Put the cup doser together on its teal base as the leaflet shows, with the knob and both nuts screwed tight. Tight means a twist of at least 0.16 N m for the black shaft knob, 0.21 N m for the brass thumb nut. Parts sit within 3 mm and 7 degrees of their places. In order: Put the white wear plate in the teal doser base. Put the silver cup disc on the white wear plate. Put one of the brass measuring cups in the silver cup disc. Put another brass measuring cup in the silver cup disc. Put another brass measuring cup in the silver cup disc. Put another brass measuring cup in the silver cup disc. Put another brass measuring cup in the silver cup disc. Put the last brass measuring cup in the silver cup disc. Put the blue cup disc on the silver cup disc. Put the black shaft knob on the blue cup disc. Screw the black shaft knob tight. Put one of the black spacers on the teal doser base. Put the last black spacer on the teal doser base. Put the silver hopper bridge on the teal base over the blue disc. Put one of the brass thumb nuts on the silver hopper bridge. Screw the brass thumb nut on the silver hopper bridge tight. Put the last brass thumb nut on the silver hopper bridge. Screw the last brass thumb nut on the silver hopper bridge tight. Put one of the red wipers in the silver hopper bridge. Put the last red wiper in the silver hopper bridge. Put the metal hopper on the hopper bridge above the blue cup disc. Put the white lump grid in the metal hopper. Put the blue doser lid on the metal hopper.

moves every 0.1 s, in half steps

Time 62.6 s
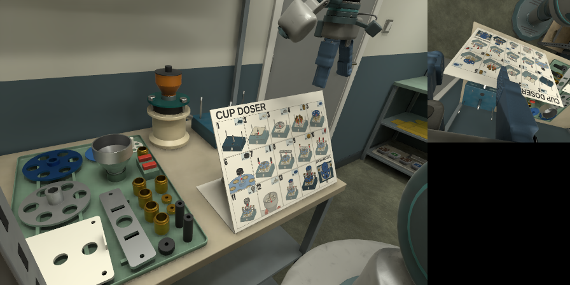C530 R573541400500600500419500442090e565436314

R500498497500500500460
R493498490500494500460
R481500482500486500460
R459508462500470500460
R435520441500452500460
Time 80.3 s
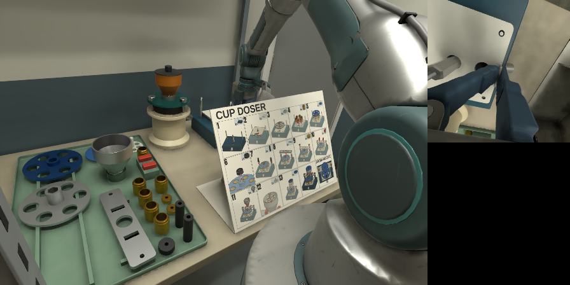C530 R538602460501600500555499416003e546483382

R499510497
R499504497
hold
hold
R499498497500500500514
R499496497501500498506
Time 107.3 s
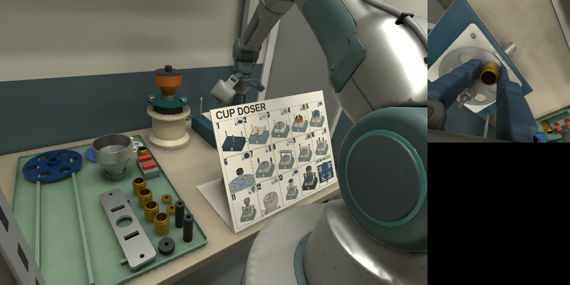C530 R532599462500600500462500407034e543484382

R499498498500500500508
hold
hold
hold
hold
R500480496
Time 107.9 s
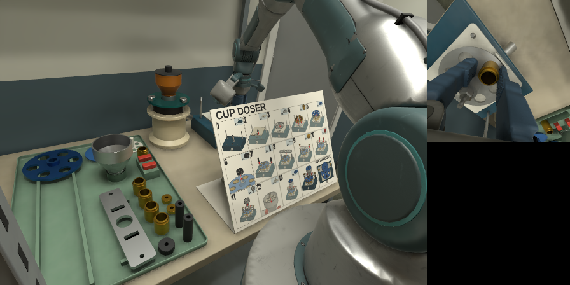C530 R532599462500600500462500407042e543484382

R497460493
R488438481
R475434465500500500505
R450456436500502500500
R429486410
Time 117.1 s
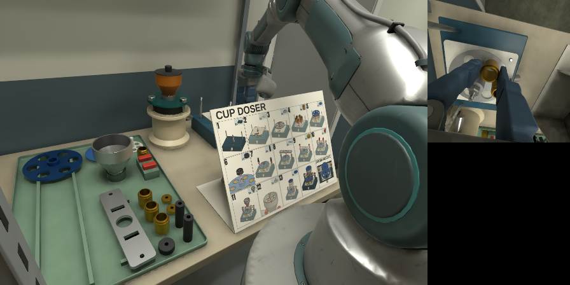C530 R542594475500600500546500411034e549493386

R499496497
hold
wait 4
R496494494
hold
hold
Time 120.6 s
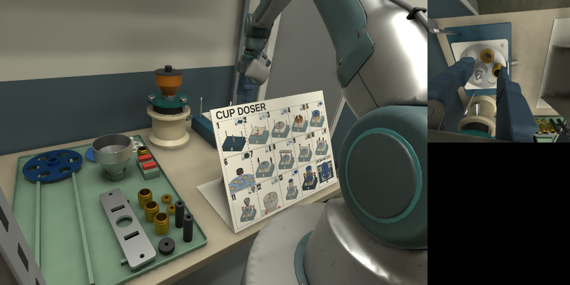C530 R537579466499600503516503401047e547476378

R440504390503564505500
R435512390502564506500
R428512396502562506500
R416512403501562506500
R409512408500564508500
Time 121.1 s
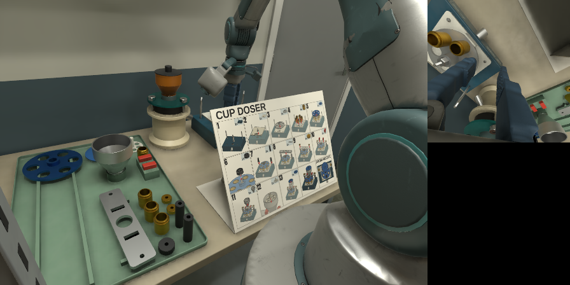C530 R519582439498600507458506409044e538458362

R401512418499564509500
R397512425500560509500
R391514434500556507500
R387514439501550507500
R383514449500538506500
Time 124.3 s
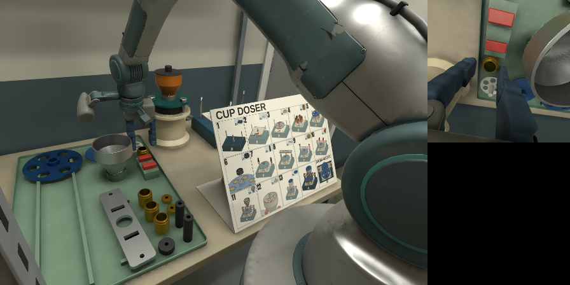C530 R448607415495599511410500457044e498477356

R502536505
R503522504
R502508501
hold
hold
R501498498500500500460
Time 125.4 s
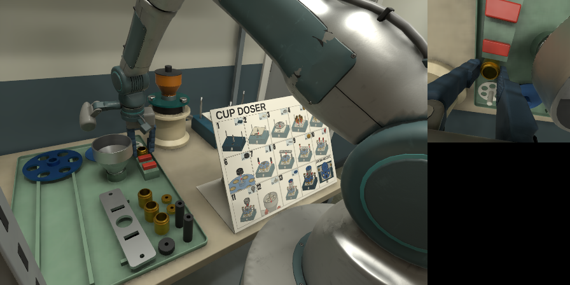C530 R448613415495599511410500457035e496482358

R497474505
R493456510
R490442515
R489442517
R493452514
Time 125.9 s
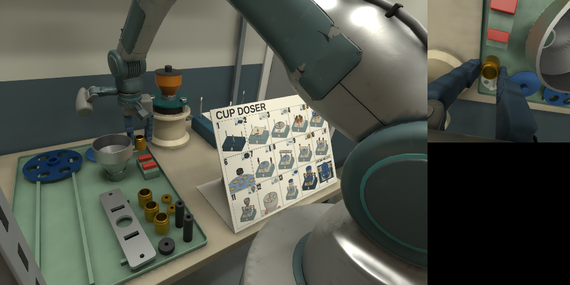C530 R446603419495599511410500457035e498478357

R496466509
R498476504
hold
R500494500
hold
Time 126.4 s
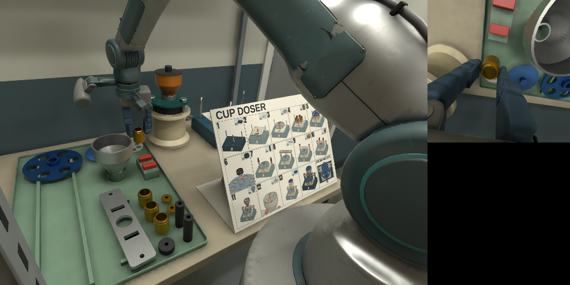C530 R445598420495599511410500457035e499476356

hold
R503480499
R503458499
R503424499
R504396497500498500500
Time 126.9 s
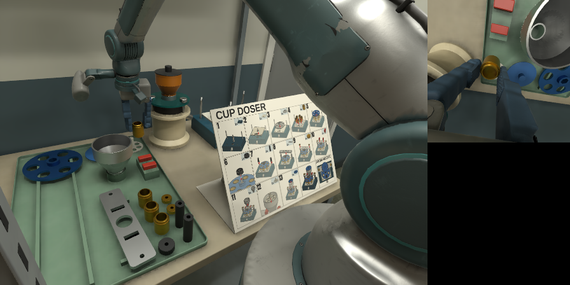C530 R444590420495599511410500457035e500472354

R504378497
R509374500
R533382505
R564398511
R596434514
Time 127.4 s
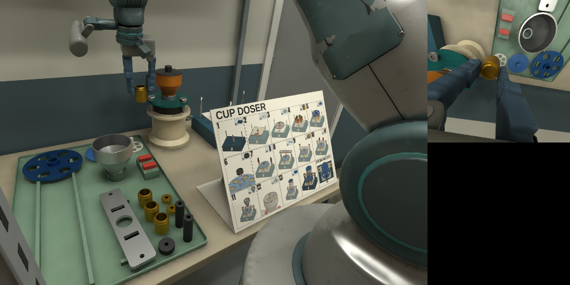C530 R451560421495599511410500456035e511458347

R615472519
R625498526498498499500
R623506536
R618510546
R613510555
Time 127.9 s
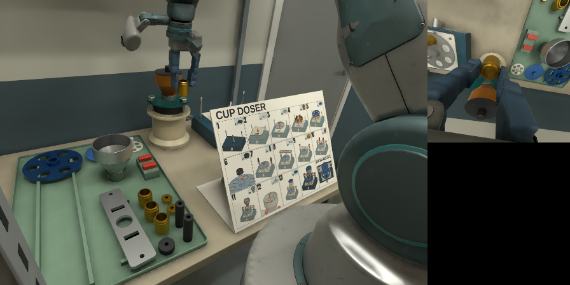C530 R485559431494599510411499455035e528451350

R608512566
R602510574
R594510581
R588510587
R580512594
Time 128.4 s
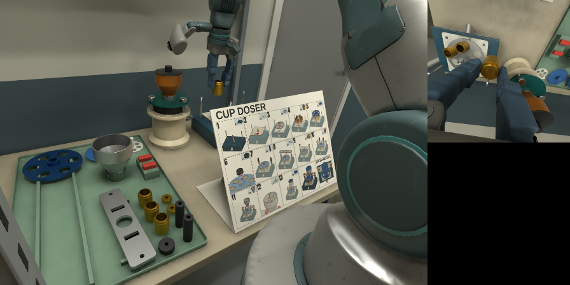C530 R508563450494599510411499455035e536458361

R570512600503498499500
R560510608
R549510610
R540520602
R532532591
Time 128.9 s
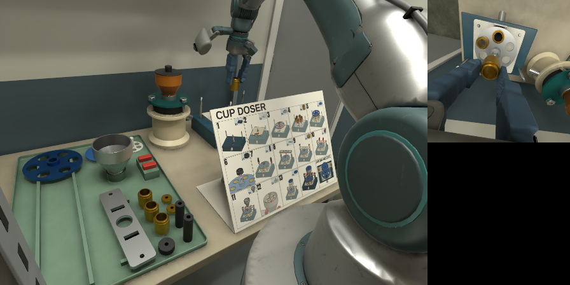C530 R525568481494599509411499454035e543488384

R524556566502500501500
R514586539
R504596513
R497582501
R497558496
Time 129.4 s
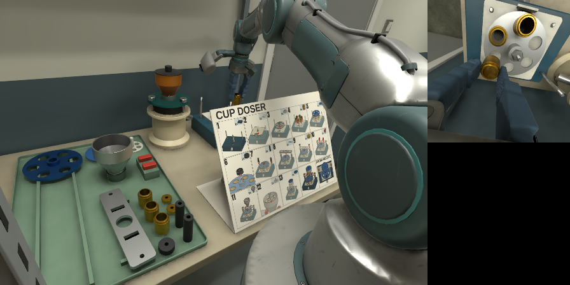C530 R528588489494599510411499454035e544504390

R498536495
R498516495
hold
hold
hold
hold
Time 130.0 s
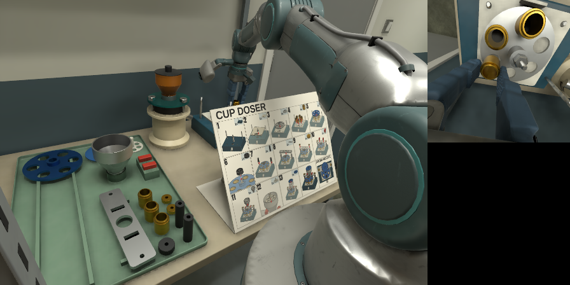C530 R528593489494599510411499454035e544507390

hold
R499496493
R497496492
R497494492
hold
hold
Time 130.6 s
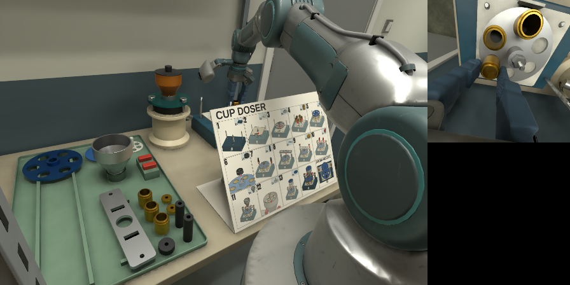C530 R527593488494599510411499454035e543506390

hold
R500496496
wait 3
R500502496
R502508496501498498500
R502512496
R500508496
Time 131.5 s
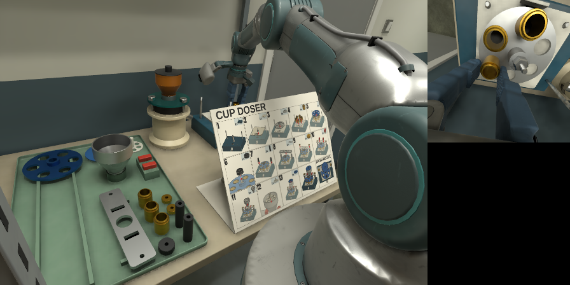C530 R527596488494599510412500453035e543507390

R500504496
hold
hold
R500498496500500500514
R500496496500500500507
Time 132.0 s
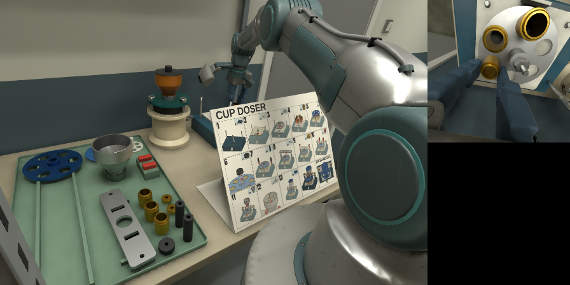C530 R527596488494599510412500453035e543508390

hold
hold
hold
hold
hold
R498480495
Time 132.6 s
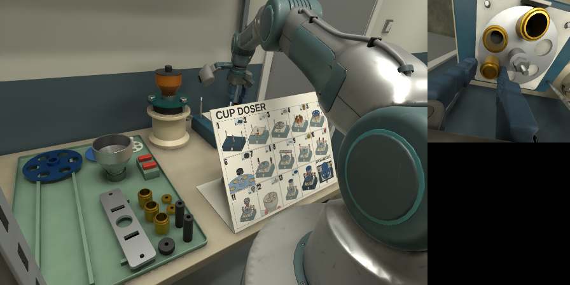C530 R527596488494599510412499453042e543508390

R498460495
R498430495500502500500
R498408495500504500500
R498386495500506500500
R495380484497506501505
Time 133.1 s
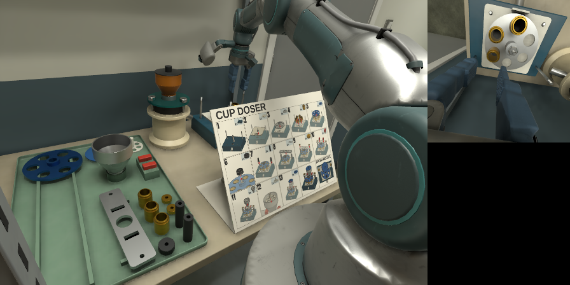C530 R527574488494599510410499456042e543499388

R484394456496508500500
R469420425496510498500
R458458400496508498500
R451492385496508498497
R452512382496508498500
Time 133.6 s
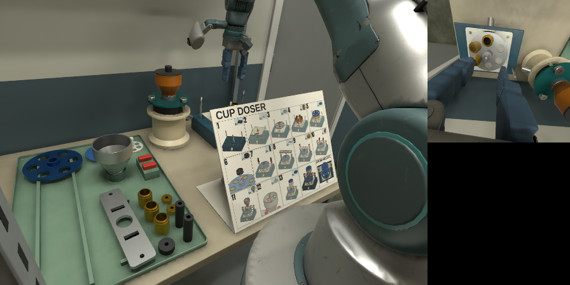C530 R517562466496600508407499463047e540471374

R450516383496506499500
R451514383496506500500
R452514384496506500500
R452514383496508499500
R449514383498508499500
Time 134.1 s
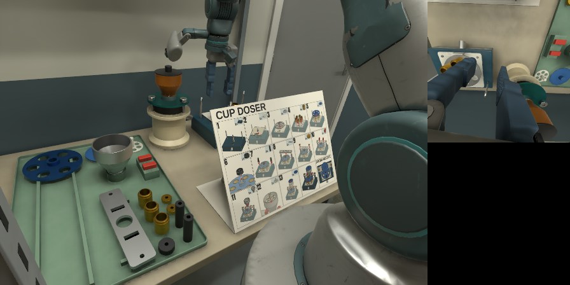C530 R504567436497600506405499469044e534454356

R450514383498506499500
R450514384496506501500
R451516385496506501500
R450516384496508499500
R451514383496508499500
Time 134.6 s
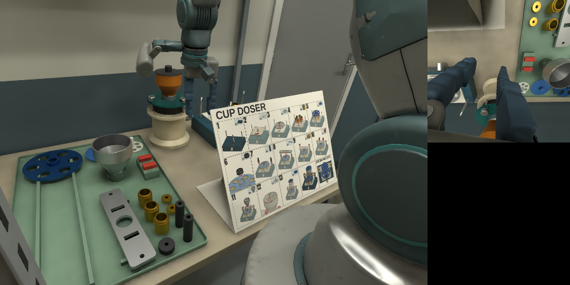C530 R491572405498600505403500476044e529445341

R451514384496506499500
R452514385496506501500
R451514386496506501500
R451516385496506499500
R452516386498508500500
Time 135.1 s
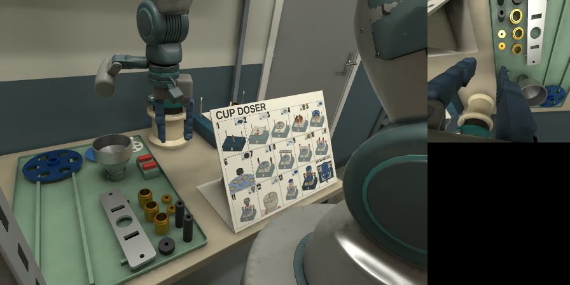C530 R478576375500600503402500482044e523441329

R453522387496508499500
R456532395496508501500
R468560426496506501500
R484586457496506499500
R494590483496506499500
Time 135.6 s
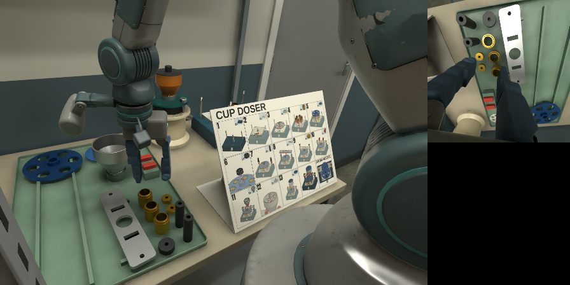C530 R469592355501600501401501488044e511445325

R499574496
R502548500
R504528498
R504510498
hold
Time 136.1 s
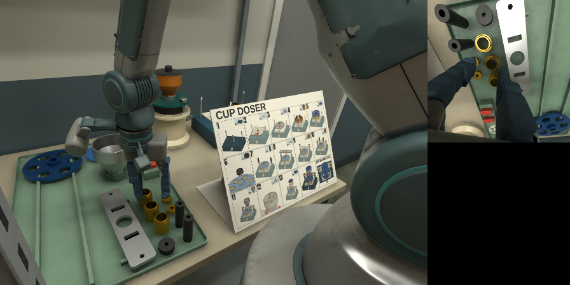C530 R469602355501600500401501489044e503452330

R502498500
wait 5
R504498500
R506498503
hold
hold
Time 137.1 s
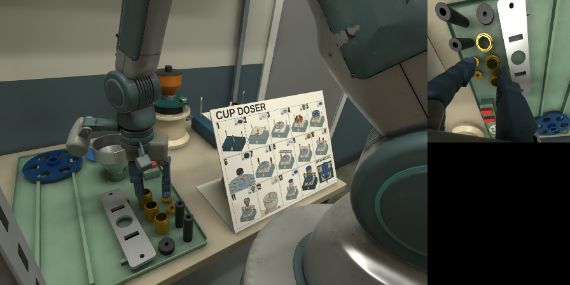C530 R469602356501600500401500489044e503452330

R502498500
hold
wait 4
R500510498
R498524498500502502500
R500540498
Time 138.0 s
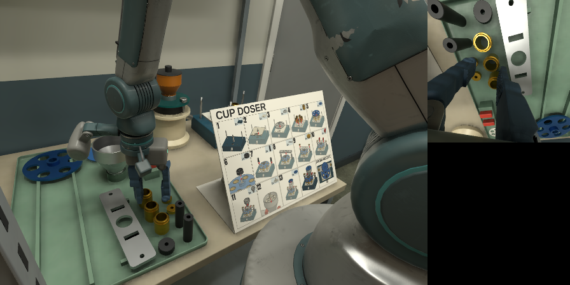C530 R469606356500600500401500490044e502454332

R502544498
R502538498
R502522500
R504508500
hold
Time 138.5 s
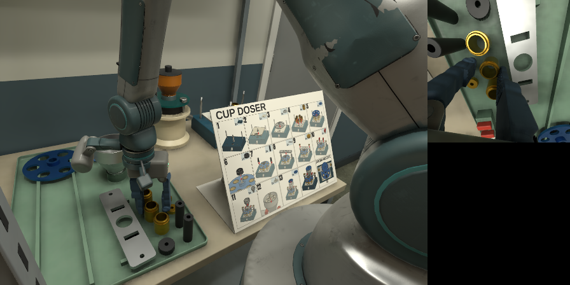C530 R469613356500600500401500490044e497460335

hold
R502498500500500500460
R502498500500500500460
R502498498500500500460
R502496498500500500490
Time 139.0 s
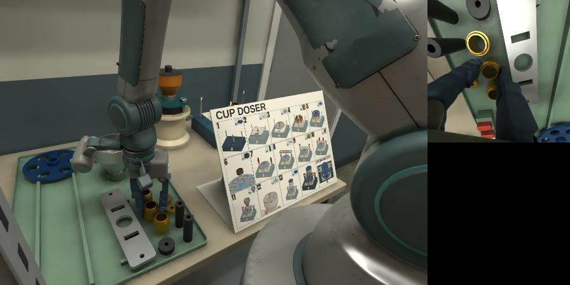C530 R469613356500600500401500490035e497460335

R502494500500500500490
R502482500500500500490
R502468500
R502452498
R502442498
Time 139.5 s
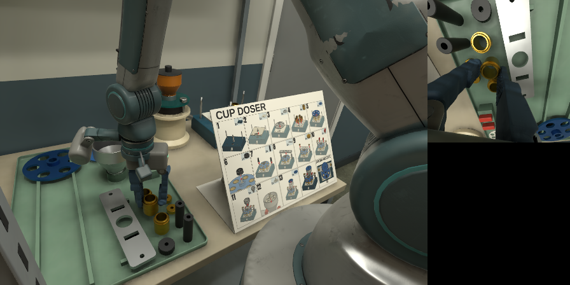C530 R469606356500600500401500490035e500456333

R502450498
R502468500
R502484500
hold
hold
hold
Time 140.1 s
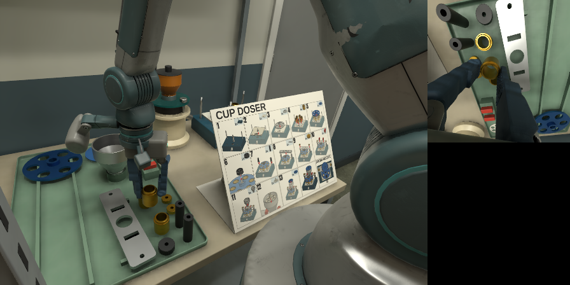C530 R469601356500600500401500490035e504451330

R504482498
R504462500
R504430504
R506412517
R515426554
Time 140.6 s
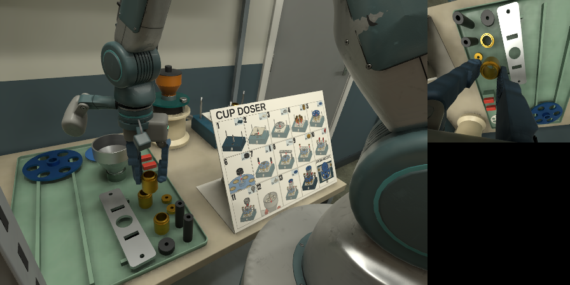C530 R469588357500600500401500490035e512445325

R523458593
R526484615500498500500
R530496620502494500500
R536500616502484498500
R539500615502474498500
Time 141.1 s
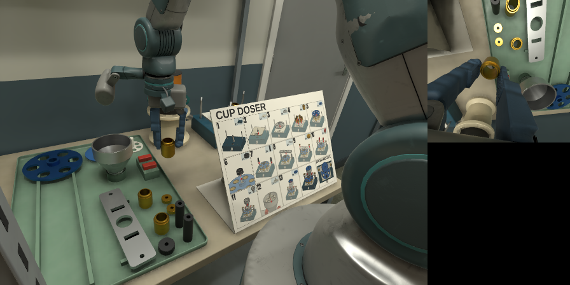C530 R476583385500600499401500484035e518448337

R543502614502460500500
R549502613502448500500
R552502612502438501500
R554500609503432499500
R556500608503430499500
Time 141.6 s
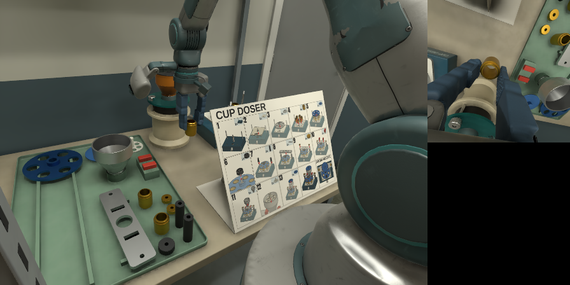C530 R490584418500600500424499434035e524458356

R559500605501430498500
R563502601501430499500
R566502601502430499500
R570500595502430499500
R572500593502430499500
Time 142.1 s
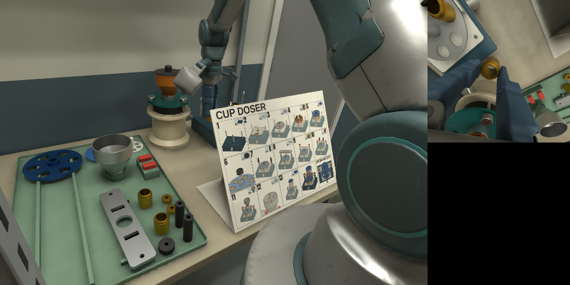C530 R506585443500600499473499404035e531467368

R573500590502432499500
R568504581502438500500
R547518555502446498500
R526534528502458498500
R508534510502474498500
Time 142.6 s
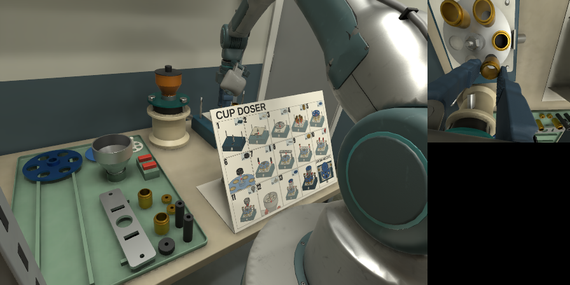C530 R520590461500600499526499403035e538480379

R502524501
R499508498502498501500
hold
hold
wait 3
R497496495
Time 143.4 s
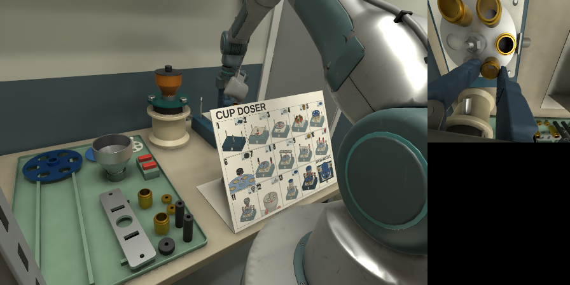C530 R521594461500600500530500405035e538482380

hold
R497496495
hold
hold
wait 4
R499502497
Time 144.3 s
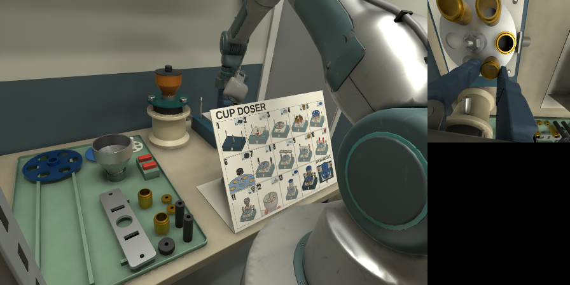C530 R520594461500600500530500405035e538482380

R499508497503500499500
R499510497
R499508497
hold
R501498498
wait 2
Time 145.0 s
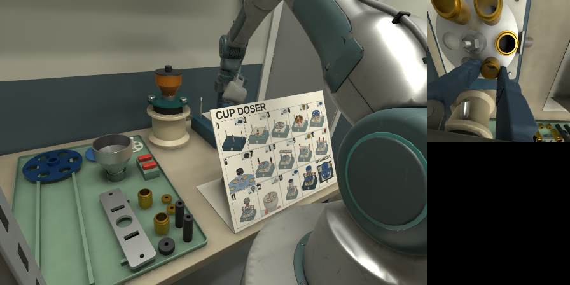C530 R520596461500600501530500405035e537483380

R499498496500500500514
R499496496500500500507
hold
hold
hold
